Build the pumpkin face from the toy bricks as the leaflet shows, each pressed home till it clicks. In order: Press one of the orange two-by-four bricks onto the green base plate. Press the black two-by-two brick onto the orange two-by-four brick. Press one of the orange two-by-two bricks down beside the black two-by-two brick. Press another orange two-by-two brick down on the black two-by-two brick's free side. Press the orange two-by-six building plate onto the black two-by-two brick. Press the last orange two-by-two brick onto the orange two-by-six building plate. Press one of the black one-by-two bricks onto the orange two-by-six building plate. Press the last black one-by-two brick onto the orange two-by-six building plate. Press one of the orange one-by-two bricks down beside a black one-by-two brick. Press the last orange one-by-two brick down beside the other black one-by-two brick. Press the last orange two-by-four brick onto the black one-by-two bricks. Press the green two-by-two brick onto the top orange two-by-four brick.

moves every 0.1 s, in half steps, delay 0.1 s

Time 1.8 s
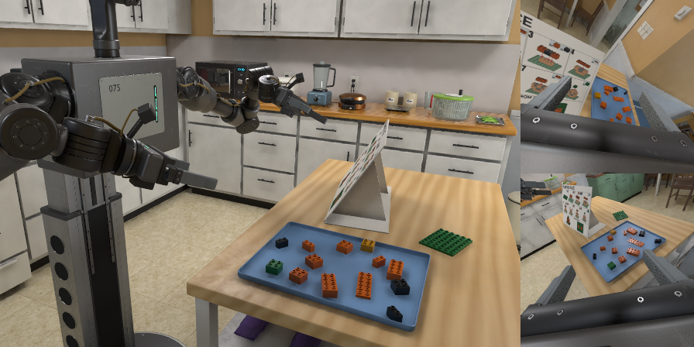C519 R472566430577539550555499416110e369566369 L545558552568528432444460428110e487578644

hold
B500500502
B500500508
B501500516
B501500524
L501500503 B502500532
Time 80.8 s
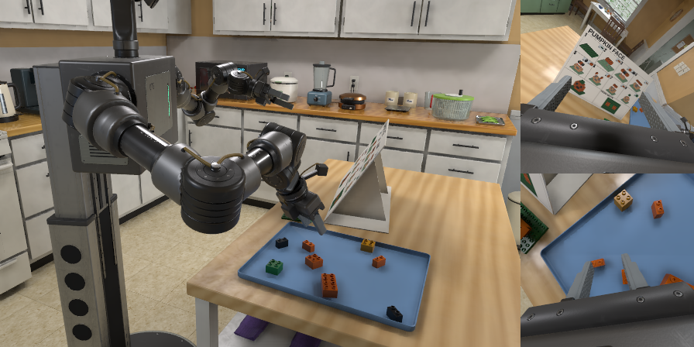C519 R537617476546583532557500418049e481564401 L530558615590528466478460411110e438578675

R500530453500512500500
R500528476500508500500
R500518491
hold
hold
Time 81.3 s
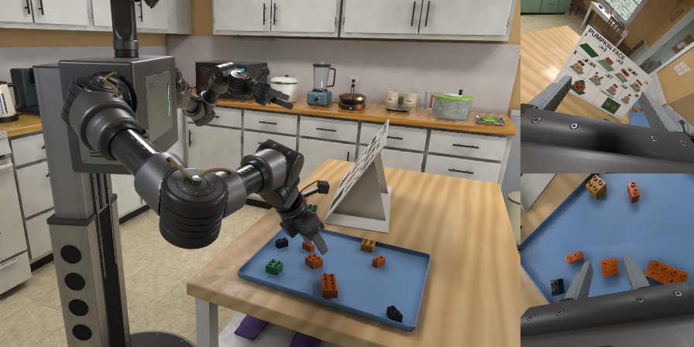C519 R537623467548583528550500413049e473567394 L530558615590528466478460411110e438578675

hold
R497514501
R497528501
R497540501
R500540500
R500532500
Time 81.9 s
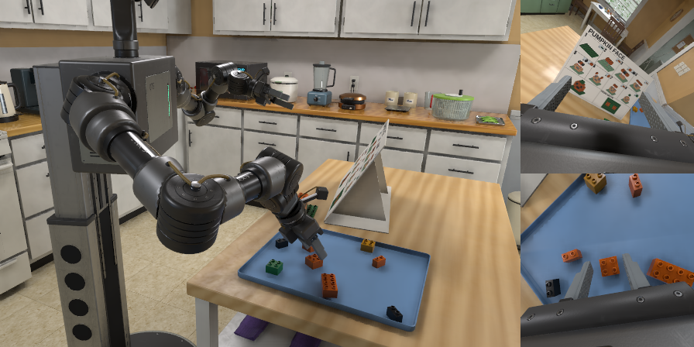C519 R537628468548583528550500413049e472570395 L530558615590528466478460411110e438578675

R500520500
R500510500
hold
hold
R498500499500500500460
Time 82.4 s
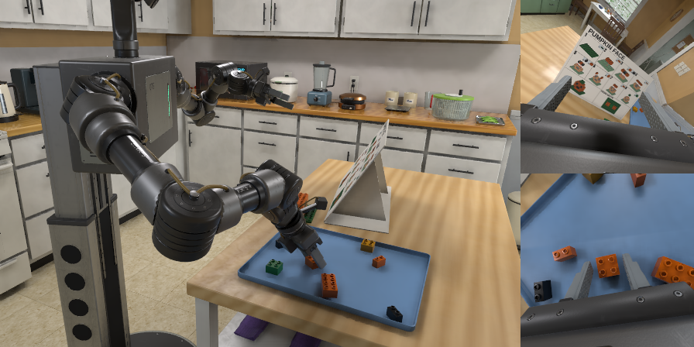C519 R537633468548583528550500413049e471573395 L530558615590528466478460411110e438578675

R498500499500500500460
R500500500500500500460
R500500500500500500466
hold
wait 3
R500478500
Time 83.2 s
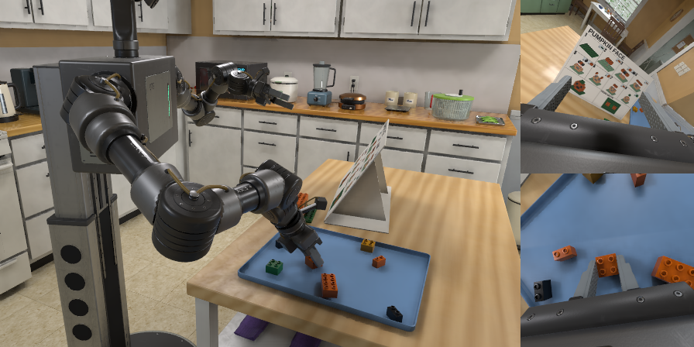C519 R537633468548583528550500413030e471573395 L530558615590528466478460411110e438578675

R501454503500498500500
R501432521500494500500
R500428542499488502500
R499444572499482502500
R499466597500476500500
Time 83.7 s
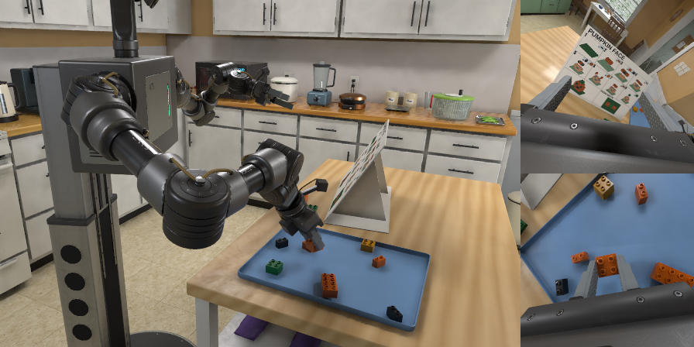C519 R537621472547583530554500416030e476567397 L529558615590528466478460411110e438578675

R499480610500472500500
R499482610500470500500
R498484607500470500500
R498486607500472500500
R497488609500472500500
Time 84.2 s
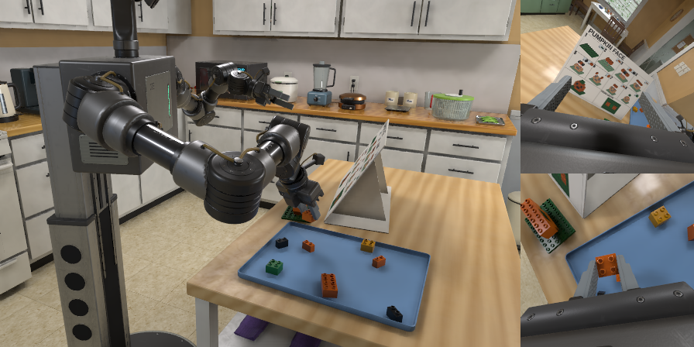C519 R537615499538583540573500431030e490565414 L530558615590528466478460411110e439578675

R499488610500472500500
R497490609500470500500
R497490609501470498500
R496494607503472499500
R496502602502474501500
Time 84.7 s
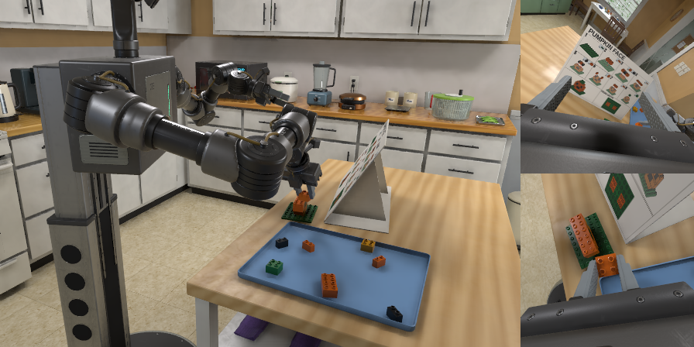C519 R536612527526583549588500453030e500562436 L530558615590528466479460411110e439578675

R499516586500478500500
R499526568501482498500
R499532539501488498500
R499530515
R499518502
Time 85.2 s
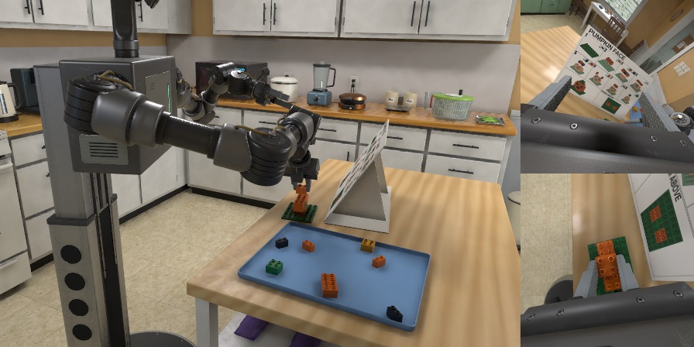C519 R536617548516583553595500470030e503563454 L530559615590528466478460411110e439578675

R498506499500500500500
hold
hold
R500502500
R499504497
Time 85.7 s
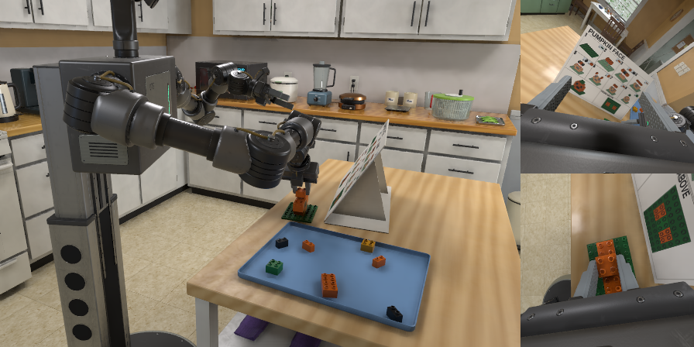C519 R536619548516583553596500471030e503565455 L530558615590528466478460411110e438578675

R499506497
hold
R500504500
hold
R500502500
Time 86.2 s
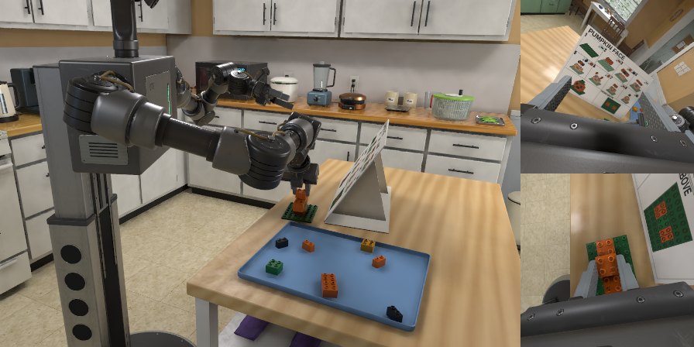C519 R536620548516583553596500471030e502565455 L530558615590528466478460411110e438578675

R500502500
R500504500
hold
R500504500
R500508500
R500512500
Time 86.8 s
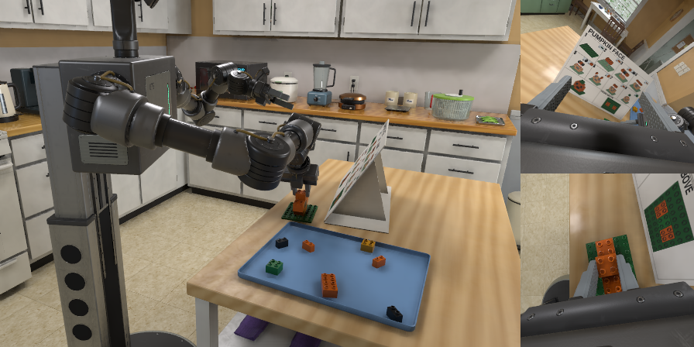C519 R536621548516583553596500471030e502566455 L530558615590528466478460411110e438578675

R498516499497500501500
R498520499
R498524499496500503500
hold
R499520497
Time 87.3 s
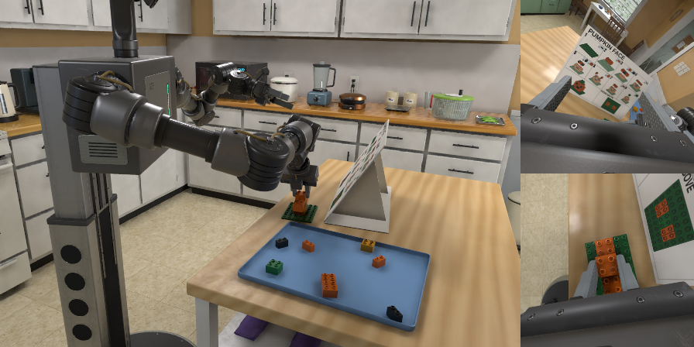C519 R536622548517583553596499470030e502566455 L529558615590528466478460411110e438579675

hold
hold
R498512499
R500504500499500502518
R500502500
hold
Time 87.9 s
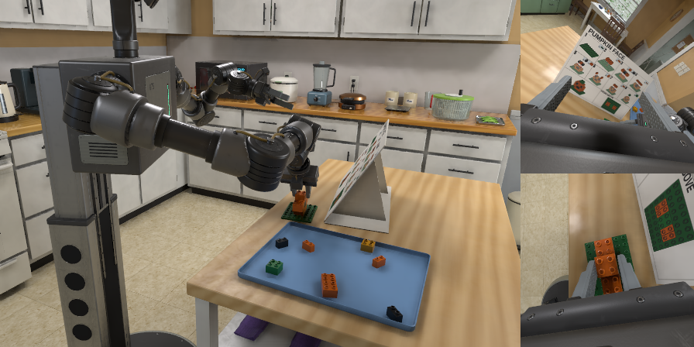C519 R536622548517583553596500470041e502566455 L530559615590528466478460411110e438579675

hold
R498496499
R498478499
R499456497500498500500
R494438484500492500500
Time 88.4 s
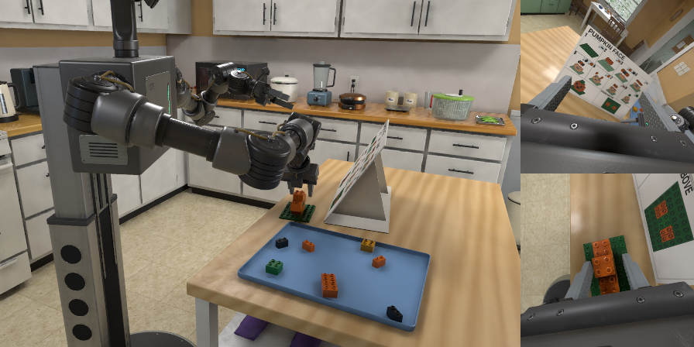C519 R536619548516583553596500471048e502565455 L530558615590528466478460411110e439578675

R488432465500484500500
R479454441500476500500
R472488423500468500500
R470506413499464502500
R468512412497462501500e486486427
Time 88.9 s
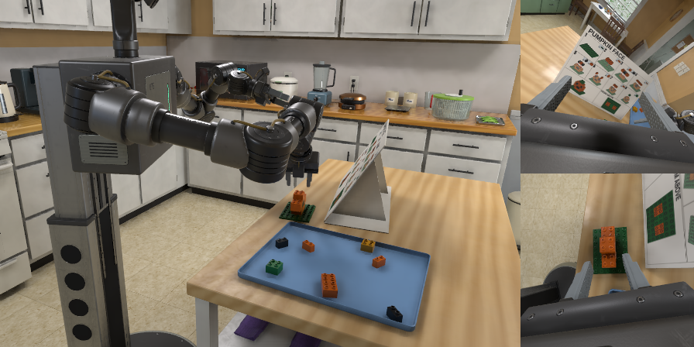C519 R531609535506583555599499490048e503558444 L530558615590528466478460411110e438579675

R469514415497462501500e483476428
R469514415499464502500
R468516412499464502500
R468520412500462500500
R468522412498462499500e484474450
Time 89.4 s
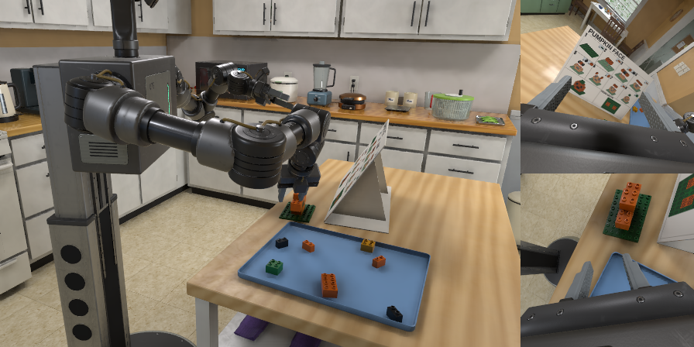C519 R523612512488584553597500523048e499554426 L530558615590528466478460411110e438579675

R470524417497464501500e483468457
R475528426499470502500
R479532437499474502500
R486532458498484499500
R494530480498492499500
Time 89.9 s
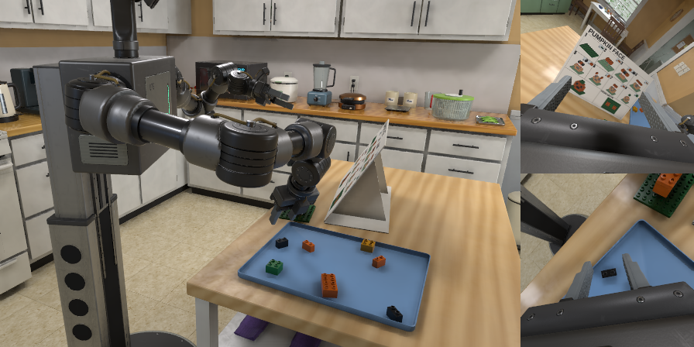C519 R516619493474584547587500549048e494550415 L530558615590528466478460411110e439578675

R496518494
hold
R500500500500500500500
hold
hold
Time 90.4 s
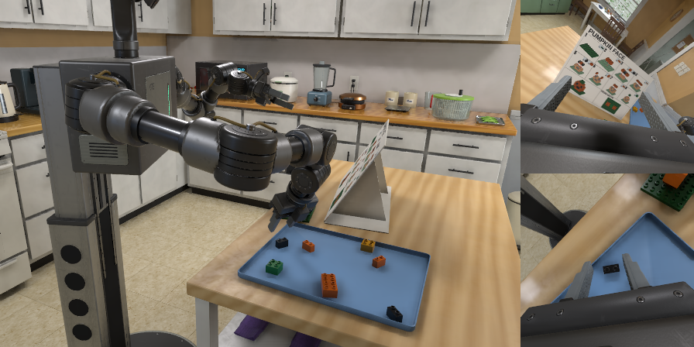C519 R515623492473585546586500551048e494552415 L530558615590528466478460411110e439578675

R502514501500502500497
R505528503500506500500
R504538502500506500500
R504538502500504500500
R502532501
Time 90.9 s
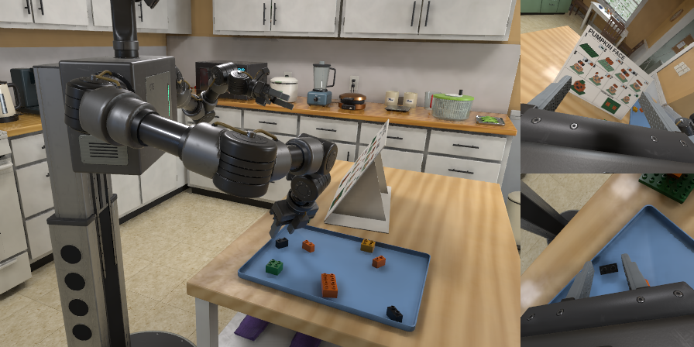C519 R516628492474584547588500548045e493555415 L530558615590528466478460411110e439578675

R500524500
hold
hold
hold
R500500500500500500460
R500500500500500500460
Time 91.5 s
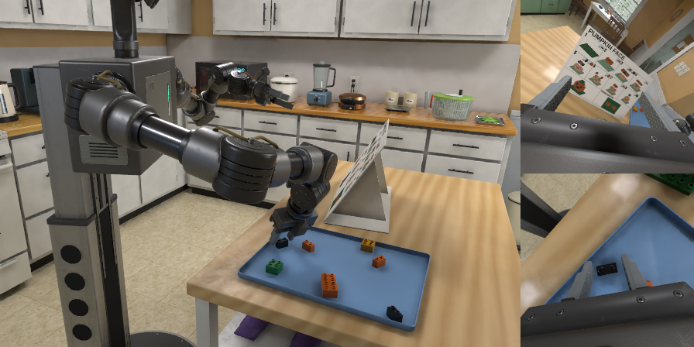C519 R516633492475585547588500548045e493558416 L530558615590528466478460411110e439578675

R500500500500500500460
R498500499500500500461
hold
hold
hold
hold
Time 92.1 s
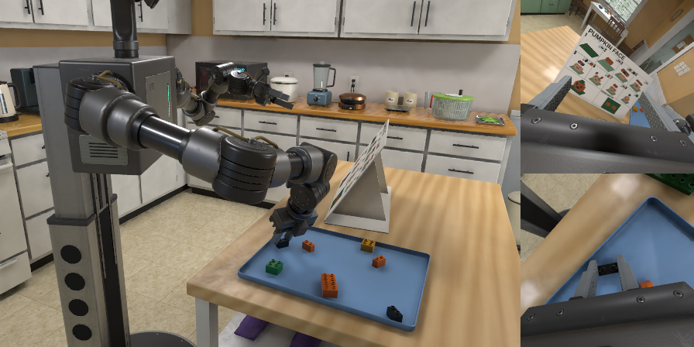C519 R516633492474585547588500548030e493558416 L530558615590528466478460411110e439578675

R500474500
R502448505500502500500
R510428527500510500500
R517424552500518500500
R525440583500528500500
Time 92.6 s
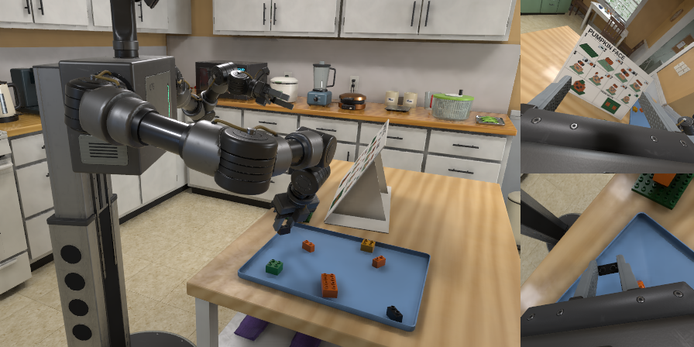C519 R517622496477585548590500543030e494553416 L530558615590528466478460411110e439578675

R534460602500536500500
R538474613500538500500
R538478611501540498500
R538480613501540498500
R537480610501540498500
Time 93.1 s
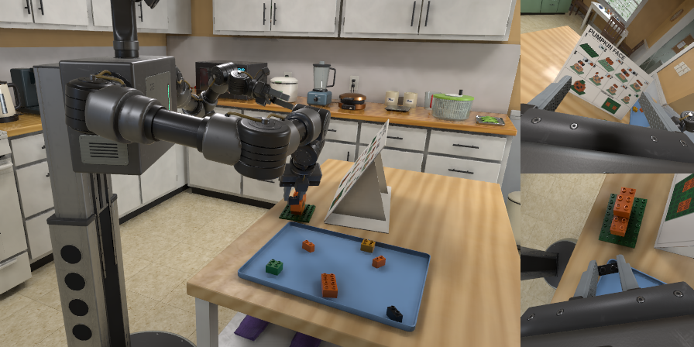C519 R527612523493585553599500512030e501552431 L530559615590528466479460411110e439578675

R537484610501540498500
R537490608501540498500
R536498601501538498500
R530508583501532498500
R519520553501522498500
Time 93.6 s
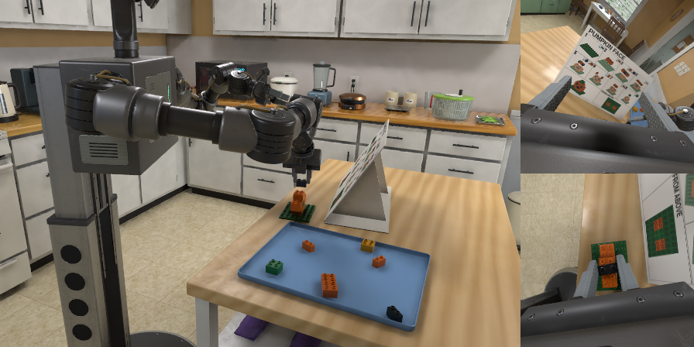C519 R536610550511585552598500478030e505551455 L530559615590528466479460411110e439578675

R511526527500512500500
R506520507
R502508501
hold
hold
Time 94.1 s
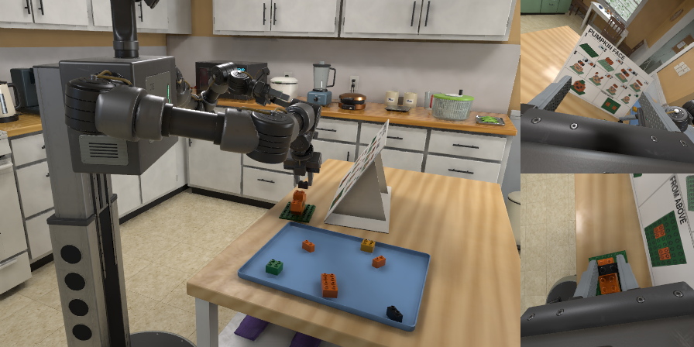C519 R538614556515584551596501471030e505554464 L530558615590528466478460411110e439578675

R493508501
R486518502
R488524501
R496524498
R499516497
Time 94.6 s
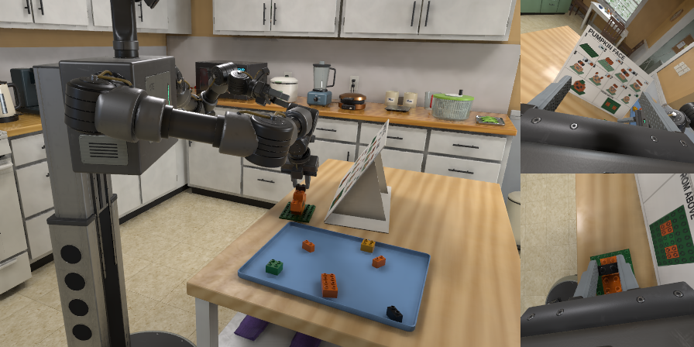C519 R536617556515584551596501471030e505556463 L530558615590528466478460411110e439578675

R499508497
R499504497
hold
R500502500
R500502500
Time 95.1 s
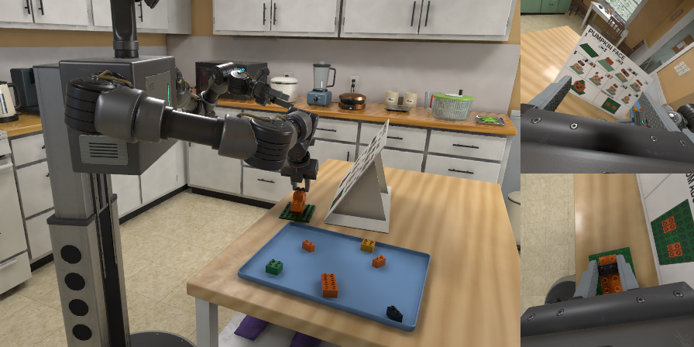C519 R536619556515584551596501471030e504558463 L530558615590528466478460411110e439578675

R500504500
hold
R498504499
R498506499
R498508499498500499500
